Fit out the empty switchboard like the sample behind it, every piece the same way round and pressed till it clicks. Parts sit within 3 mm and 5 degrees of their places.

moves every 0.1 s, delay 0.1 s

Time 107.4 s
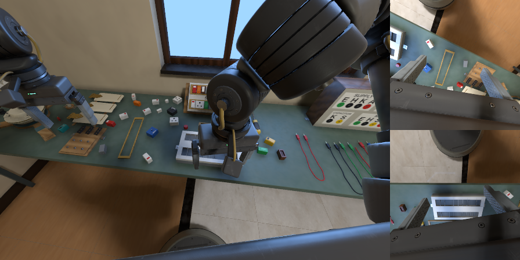C548 R517585297500600500401500489110e571506325 L414574322500600500401500489110e374497275 E494548

hold
R500498500 L500498500
R500492500e500492500 L500492500e500492500
R500483500e500483500 L500483500e500483500
R500475500e501475500 L500475500e500476500
R500471499e502473498 L500470499e501474499
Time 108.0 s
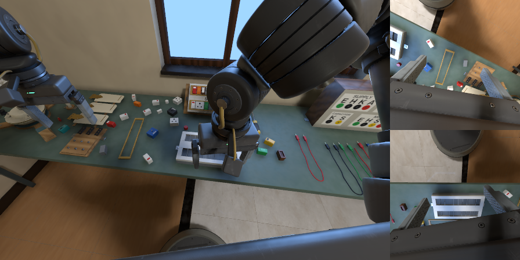C548 R517584297500600500401500489110e571505325 L414573322500600500401500489110e374497274 E494548

R500472500e502474498 L500472499e501475499
R500476500e500477500 L500476500e500476500
R501477500e500477500 L500478500e500477500
R500477500e500477500 L500477500e500477500
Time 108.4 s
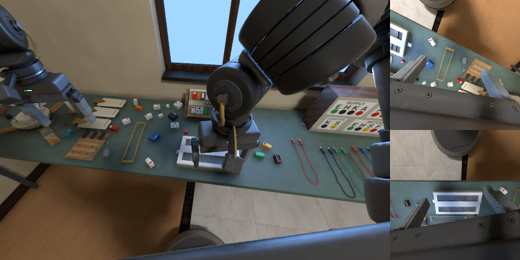C548 R516583297500600500401500489110e571504325 L414572322500600500401500489110e374496274 E494548

R500477500e500477500 L500478500e500478500
R500479499e499479501 L501479500e500478501
R501484499e498482503 L501483500e499480502
R500491500e498489503 L500490500e499487502
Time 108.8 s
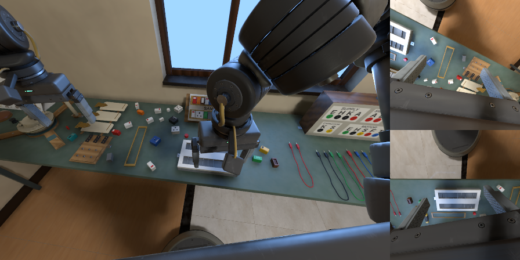C548 R516583297500600500401500489110e571504325 L414572322500600500401500489110e374495275 E494548

hold
hold
hold
hold
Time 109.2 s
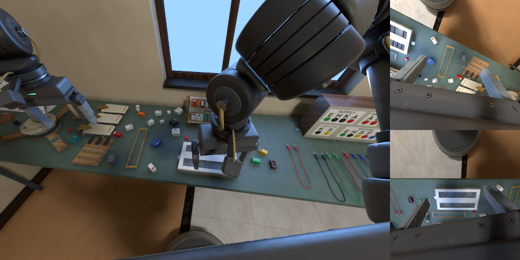C548 R517585297500600500401500489110e571506325 L414574322500600500401500489110e374497275 E494548

hold
E503500
E515500
L500500500 E526499
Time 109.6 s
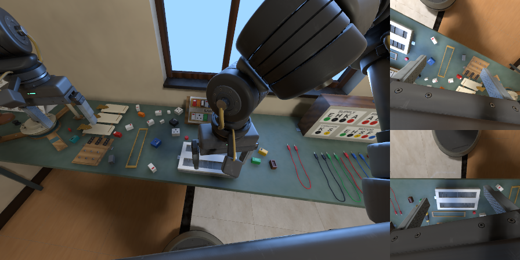C548 R517585297500600500401500489110e571506325 L414573322500600500401500489110e374497275 E494548

E527499
hold
hold
hold
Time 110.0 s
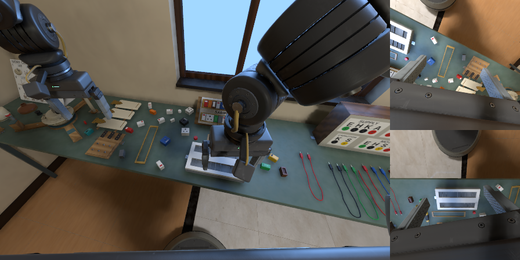C548 R523585295500600500400500499110e579506318 L423574329500600500400500499110e378497287 E499548

hold
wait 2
R501500500
R503503501500501500500e503499499
R507507503500504500500e507498498
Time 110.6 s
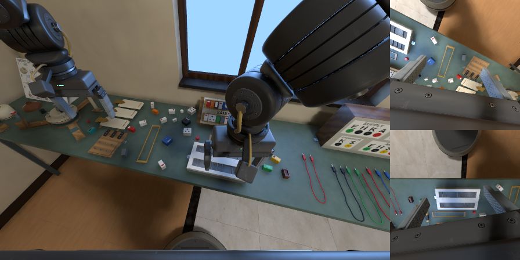C548 R524585295500600500400500500110e581506317 L424574330500600500400500500110e379497288 E500548

R516515507500508500500e517498495
R525521511500512500500e525495491
R531523513500514500500e525475476
R530519513500515500500e515453462
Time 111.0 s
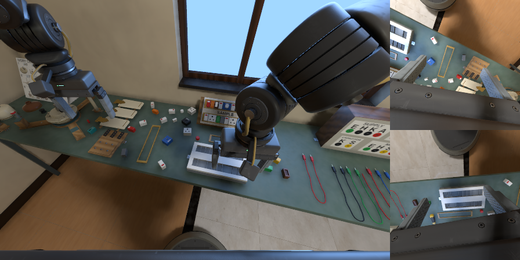C548 R530591298500600500401500512110e586505315 L424574330500600500400500500110e379497288 E500548

R529515512500515500500e504447456
R527513511500515500500e501462466
R527513511500514500500e507483481
R532516513500516500500e522506497
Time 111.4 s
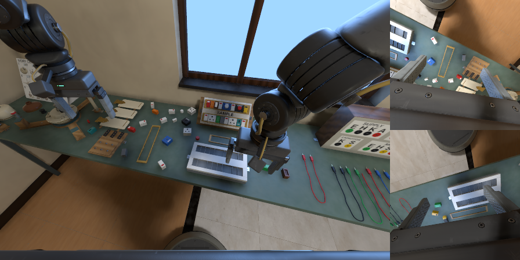C548 R541597303500600500405500531110e590488302 L424574330500600500400500500110e379497289 E500548

R549524518500523500500e555538509
R567533522500531500500e582564509
R579539522500537500500e593577497
R582539519500538500500e587573479
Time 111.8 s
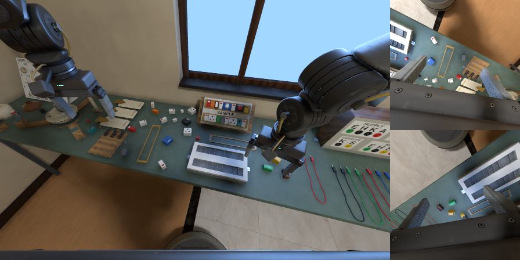C548 R561607310499600500420500560110e608500302 L424574330500600500400500500110e379497288 E500548

R581538515500538499500
R581538512500538499500e565559456
R581538510501538499500
R582538506500537499500
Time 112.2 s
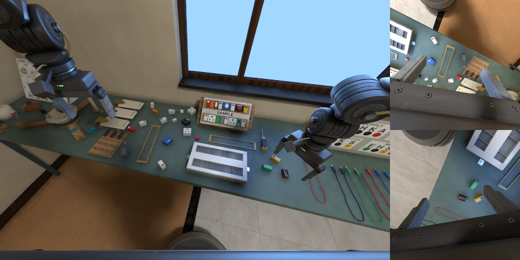C548 R592622316499600500460500592110e638525291 L424574330500600500400500500110e379497288 E500548

R582538503500537499500
R578538500500535499500
R566536498501530499500e519535464
R551532497501524499500e511529476
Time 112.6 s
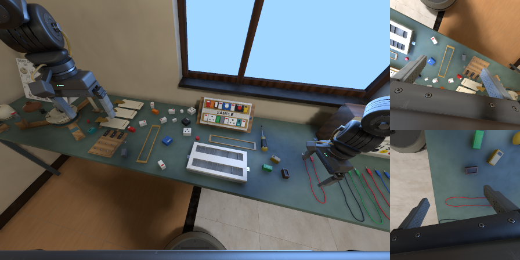C548 R625639316499600500511500599110e654544270 L424573330500600500400500500110e378497288 E500548

R532523498500515499500e506517487
R517513500500508499500e502506496
Re500503500
R501501501
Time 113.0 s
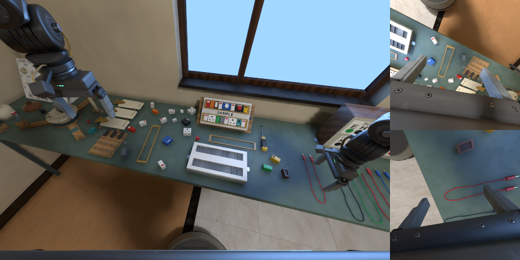C548 R634646315500600500525501597110e656550266 L424574330500600500400500500110e379497288 E500548

hold
hold
R499500500501500500460 L500500500500500500460
R498500501501502500460 L501504500500501500460
R495500503500506500460 L502511501500502500460e502501502
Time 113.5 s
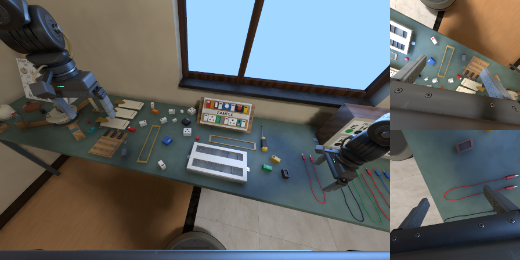C548 R634646316500600500525500597105e656550266 L424574330500600500400500500110e379497288 E500548

R487500509500516500470 L505524502500504500460e503507508
R478502515500527500500 L509537505500507500471e504514517
R467508522500540500500 L514547507500511500500e506521525
R460515526499550500500 L517550509500514500500e510522529
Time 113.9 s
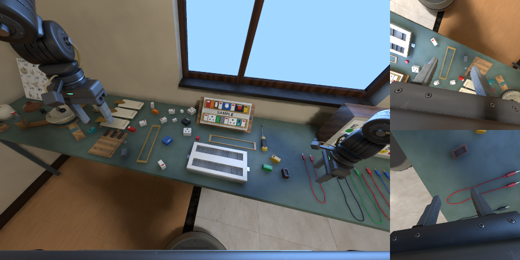C548 R629646319500600501543499590060e654549271 L426582331500600500400500505060e380499292 E500548

R455521529499556500500 L519551509500515500500e514524531
R454524530500558500500 L520550509500516499500e515526531
R454525529501558500500 L521550509500516499500e517528531
R456525527501556500500 L520550509501516500500e519529530
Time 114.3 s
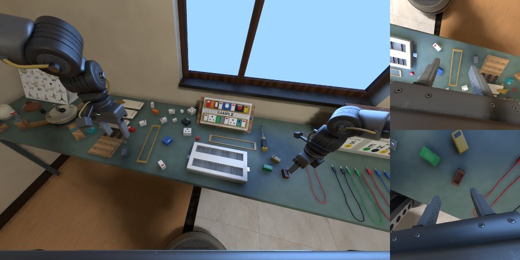C548 R613653329500600500591500541060e645552288 L433601334500600499403500524060e385509303 E500548

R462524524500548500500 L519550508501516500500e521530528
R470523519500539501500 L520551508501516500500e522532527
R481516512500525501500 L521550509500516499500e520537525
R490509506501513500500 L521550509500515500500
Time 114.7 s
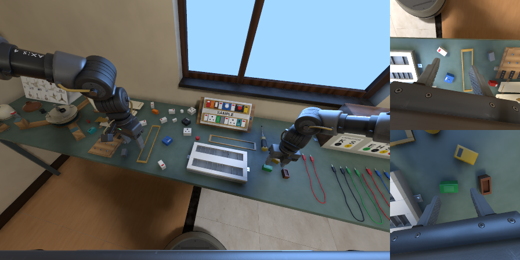C548 R598663339500600500597500476060e634560302 L441621338499600500411500545060e393520315 E500548

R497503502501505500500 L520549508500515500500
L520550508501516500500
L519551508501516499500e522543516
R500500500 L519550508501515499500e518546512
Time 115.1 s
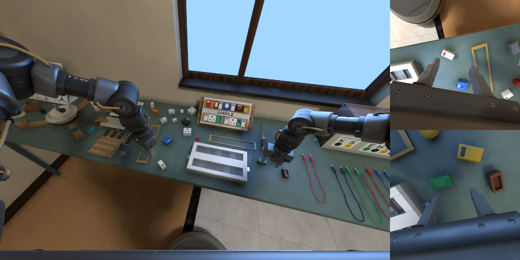C548 R595665341500600501593500464060e631562304 L448641341499600499422500563060e402536324 E500548

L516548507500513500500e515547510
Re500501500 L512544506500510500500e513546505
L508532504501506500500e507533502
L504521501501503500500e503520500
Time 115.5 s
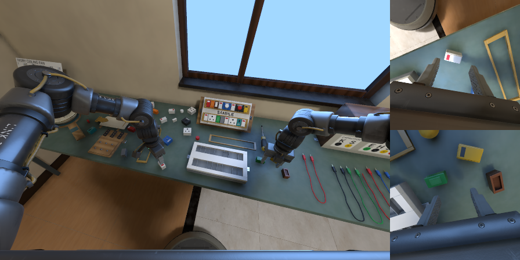C548 R595665341500600501594501465060e631563304 L455662344500600499435500576060e410557327 E500548

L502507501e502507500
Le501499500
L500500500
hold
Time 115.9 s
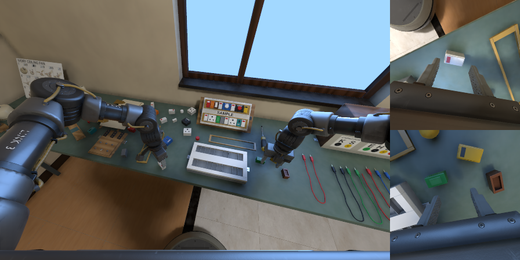C548 R595665341500600501594501465060e631563304 L456665345500600500437500577060e411559328 E500548

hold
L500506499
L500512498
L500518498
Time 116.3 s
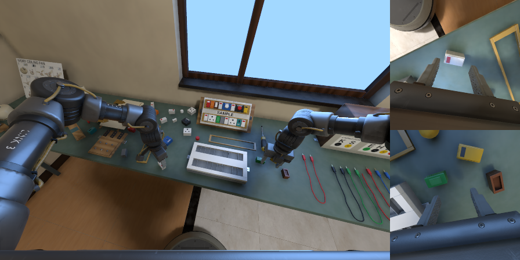C548 R595665340500600501594500465060e631563304 L456666345500600500437500577060e411559328 E500548

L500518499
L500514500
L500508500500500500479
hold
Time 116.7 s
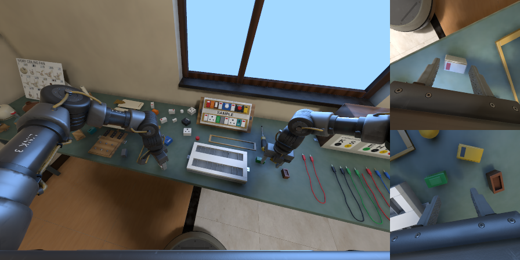C548 R595665340500600501594500465060e632563304 L456673344500600500437500577060e412564327 E500548

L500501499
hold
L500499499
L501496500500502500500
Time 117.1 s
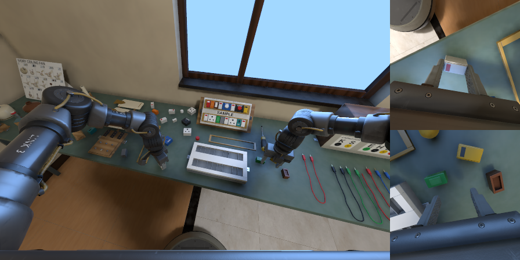C548 R595665341500600501594501465060e631563304 L456673344500600500437500577043e412565328 E500548

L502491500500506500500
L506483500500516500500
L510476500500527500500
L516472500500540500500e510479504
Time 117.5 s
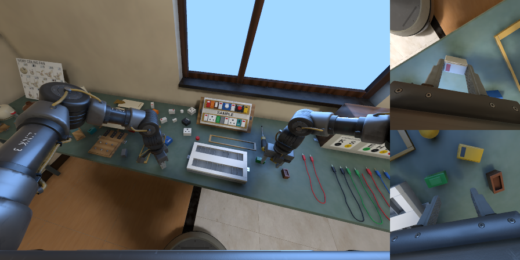C548 R596665340500600501594500465060e632563304 L458667344500600500453500588043e413560328 E500548

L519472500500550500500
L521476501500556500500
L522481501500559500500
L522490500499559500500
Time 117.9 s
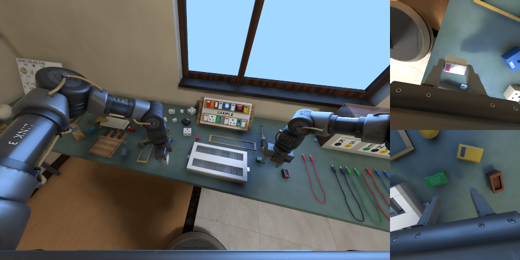C548 R595665341500600501594500465060e632563304 L465659344500600500512500599043e417553329 E500548

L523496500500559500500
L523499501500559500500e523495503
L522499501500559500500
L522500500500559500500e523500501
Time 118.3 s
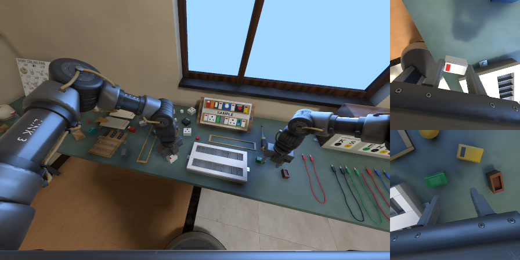C548 R595665341500600501594501465060e631563304 L473657345500600500579500561043e427549331 E500548

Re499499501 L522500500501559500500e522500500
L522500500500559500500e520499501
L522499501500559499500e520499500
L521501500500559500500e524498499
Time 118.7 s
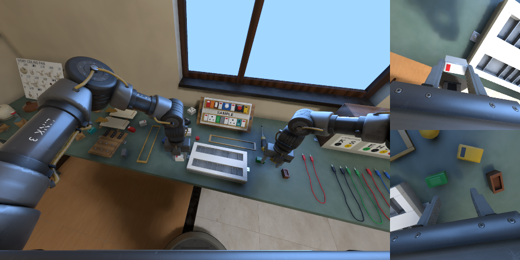C548 R595666341500600501594501465060e631562304 L482657345500600500599500487043e435549331 E500548

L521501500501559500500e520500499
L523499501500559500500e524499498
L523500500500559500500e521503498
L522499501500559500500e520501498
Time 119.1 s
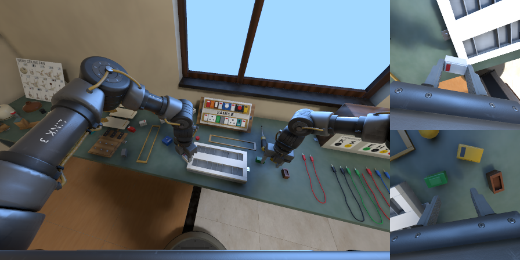C548 R595665340500600501594501465060e631562304 L491657345500600500561500420043e444548331 E500548

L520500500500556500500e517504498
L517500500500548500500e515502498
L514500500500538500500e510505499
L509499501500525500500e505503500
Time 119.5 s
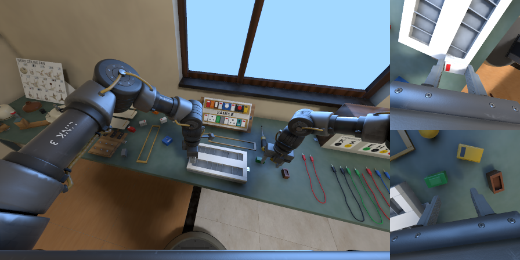C548 R595665340500600501594500465060e631562304 L498657345500600500495500400043e452549330 E500548

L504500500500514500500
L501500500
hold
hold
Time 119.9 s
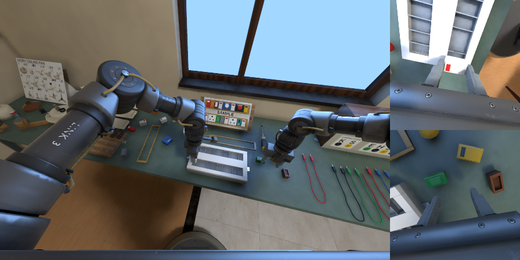C548 R595665340500600501594500465060e631562304 L500657345500600500477500403043e453549329 E500548

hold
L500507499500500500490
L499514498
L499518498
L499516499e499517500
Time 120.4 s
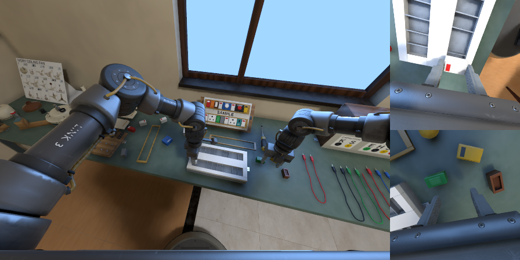C548 R595665341500600501594501465060e631562304 L500660345500600500477500403043e454551330 E500548

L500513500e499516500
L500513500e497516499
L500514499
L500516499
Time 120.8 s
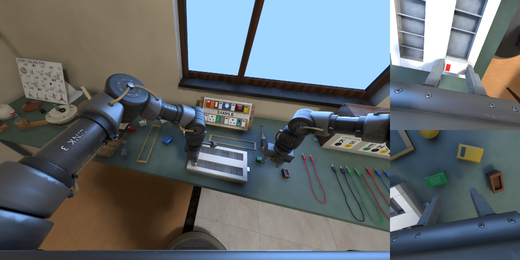C548 R596665340500600501594500465060e631562304 L500666345500600500477500403043e454559329 E500548

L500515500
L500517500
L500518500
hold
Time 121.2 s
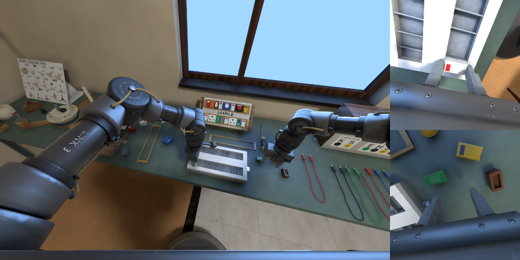C548 R596664341500600501594501465060e632562306 L500666346500600500477500403043e454560331 E500548

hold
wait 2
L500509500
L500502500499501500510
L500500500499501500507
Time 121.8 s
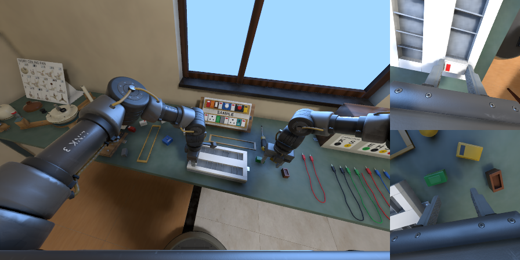C548 R596664341500600501594501465060e632562305 L500666346500600501477500403043e454559331 E500548

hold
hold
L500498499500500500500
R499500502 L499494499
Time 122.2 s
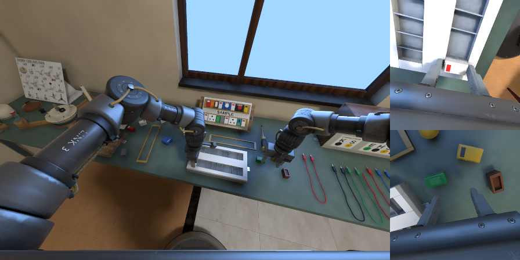C548 R595664340500600501594500465060e631561304 L500666345500600500477500403050e453559329 E500548

R497500505500499500500 L497490500
R494500511500498500500 L490484502500499500500
R491500517499497500500 L480481504500498500500
R489501521499497500500 L463486507500496500500
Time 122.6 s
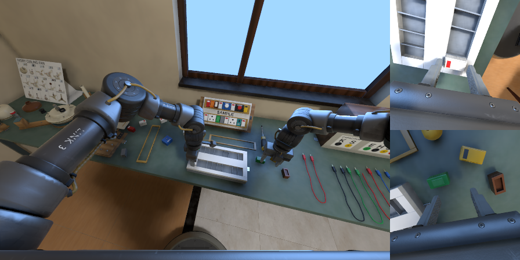C548 R594665342500600501594501466060e630562305 L499662345500600500477500403050e451556330 E500548

R488501522500497500500 L447493509500494500510
R491501516 L432499512499492500500
R494500510501498500500 L426500513500491500500
L423501513500491500500
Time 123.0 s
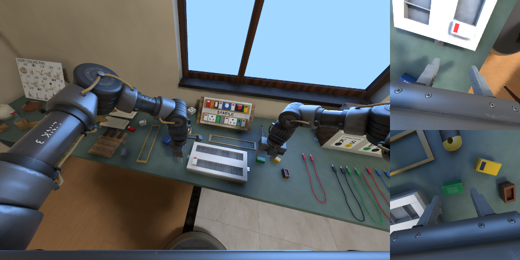C548 R591665350499600500595501469060e624562311 L480659348500600500484500401060e434551331 E500548

L424500512500491500500e434502490
L423500513500491500500e436503486
L423500514500491500500
L422501514500491500500e446504480
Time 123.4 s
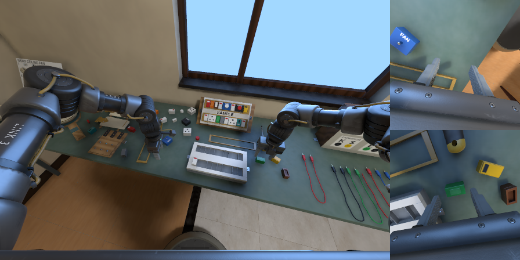C548 R590665351499600501595501470060e623563311 L447659354500600500498500400060e404552326 E500548

L423500514500491500500e450506479
L425501513500491500500
L428502513500492501500
L438509511500493501500e477511485
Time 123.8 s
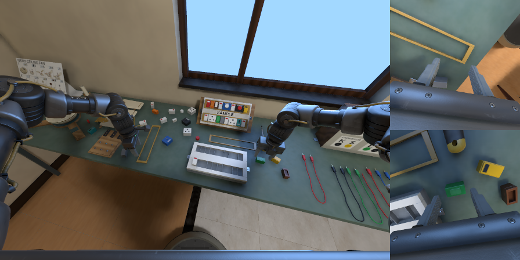C548 R590665351499600501595501470060e623563311 L417660359501600500510500401060e387554318 E500548

L451515509500494500500e484518490
L469516505500496500500e491519494
L483512503e497511497
L495506501
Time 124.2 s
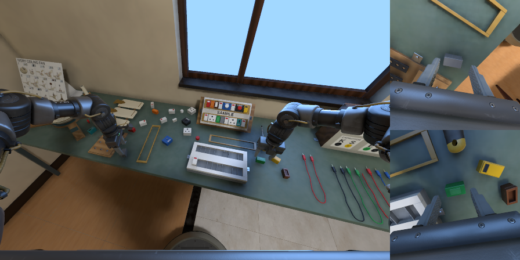C548 R590665351500600501595501470060e623563311 L401664362501600500517500401060e383559315 E500548

hold
hold
hold
hold
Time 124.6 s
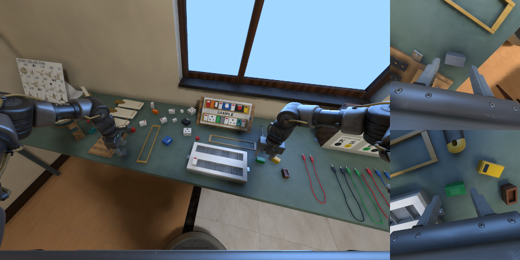C548 R590665351499600501595501470060e623563311 L399665363500600500517500401060e383560315 E500548

R500506500
R501512500
R501517499499500499500 L500500500
R501517500
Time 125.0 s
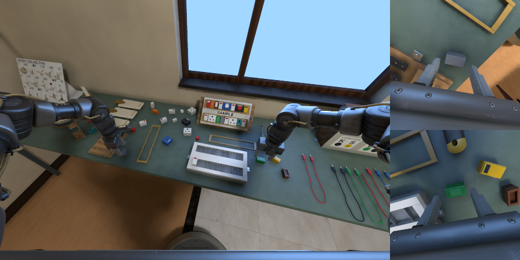C548 R590668351500600500596500470060e622565312 L399665363500600500517500401060e383560315 E500548

R500513500500500500500
R500508500500500500479
R500503500
hold
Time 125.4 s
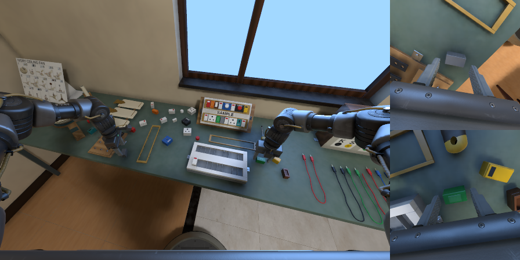C548 R591673351500600500595500470060e621567312 L399666363500600500517500401060e383560315 E500548

hold
hold
hold
R500499500501500500496
R500494500
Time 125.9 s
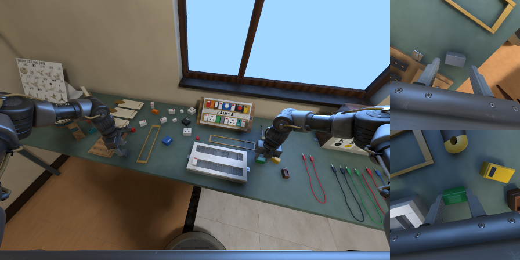C548 R591673351500600500596500470043e621568312 L399666363500600500517500401060e383560315 E500548

R498486499500501500500
R491474498500506500500
R480466497500512500500
R462465494500523500500e490485509
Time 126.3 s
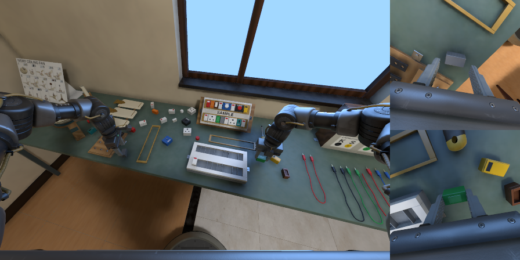C548 R588666350500600500594500466043e622565312 L399665363500600500517500401060e383560315 E500548

R446472492499532500500e477490517
R433484490499540500500e466500522
R425494489499545500500e457510524
R422499488499547500500e447508526
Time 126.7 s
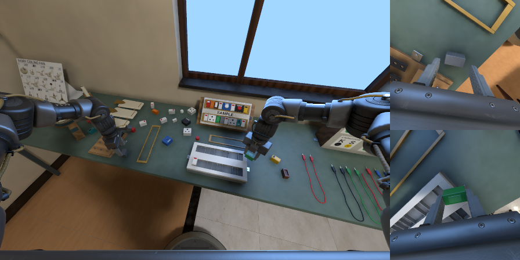C548 R567657348500600500570500429043e615561317 L399666363500600500517500401060e383560315 E500548

R422500488500547500500e441504525
R423500488500546500500e436499523
R427500488500544500500e437500518
R437499490500539500500e442497513
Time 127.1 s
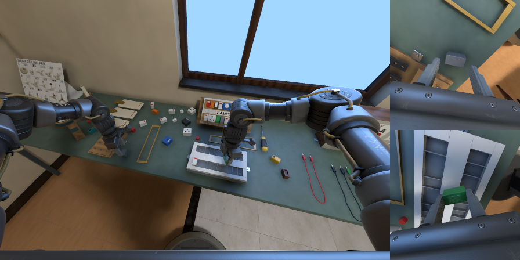C548 R537657343500600500517500401043e593564327 L399666363500600500517500401060e383560315 E500548

R450500492500532500500e453497508
R469499495500520501500
R484500497500511501500
hold
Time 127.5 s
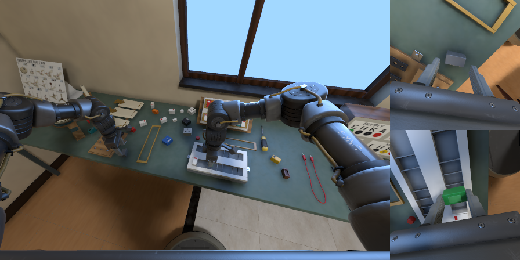C548 R520657340500600500479500402043e574562330 L400666363500600500517500401060e383560315 E500548

R499500500
hold
hold
R501507501500500499490 L500506500
